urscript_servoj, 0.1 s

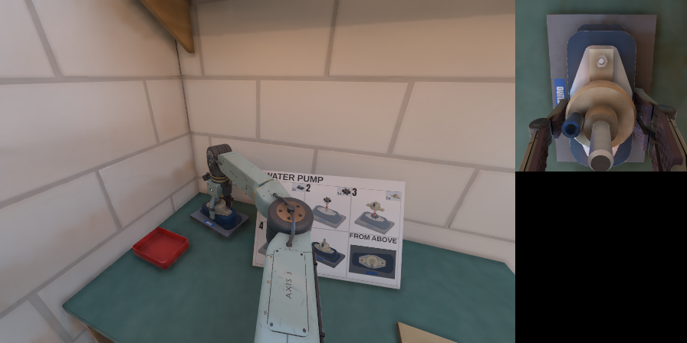R joints 19 98 -87 55 -84 91 -16, 899 123 51, 6 9 -99, 79 -61 0, 70. Torso joints 603. Base. Camera 249 -3 543, 90 -3 -44, -4 -100 0
servoj([0.3300, 1.7033, -1.5172, 0.9600, -1.4619, 1.5879, -0.2738])
rq_move(107)
set_torso([0.603])
set_base([0.000, 0.000, 0.0000])

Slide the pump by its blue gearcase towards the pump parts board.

servoj([0.3616, 1.7080, -1.5119, 1.0227, -1.4583, 1.5902, -0.2642])
rq_move(127)
set_base([0.000, 0.000, 0.0004])
